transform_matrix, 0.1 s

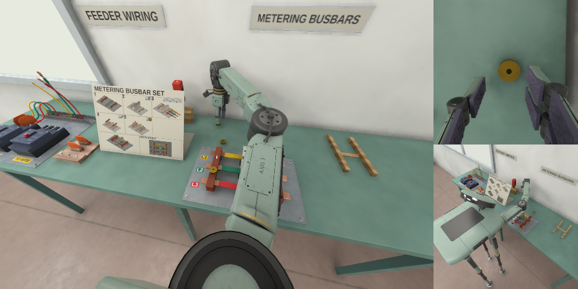R 881 139 49, 0 0 -100, 99 -14 0, 46. Base. Head 12 45. Camera 235 17 502, 69 15 -71, 21 -98 0
matrix: 0.136 0.991 -0.003 0.881 0.991 -0.136 -0.002 0.139 -0.002 -0.003 -1.000 0.049; gripper: 0.046
base: 0.000 0.000 0.000
head: 0.209 0.784

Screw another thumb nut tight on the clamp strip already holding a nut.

matrix: 0.136 0.991 -0.002 0.886 0.991 -0.136 -0.004 0.145 -0.004 -0.002 -1.000 0.034
